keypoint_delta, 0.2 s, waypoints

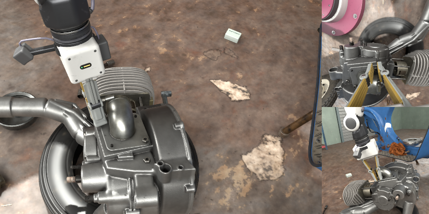R -70 548 389, 19 96 -18, -40 24 88, 13. Camera 871, 8 79 60, 99 -10 0

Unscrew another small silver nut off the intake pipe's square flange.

R499501505501494477500502508
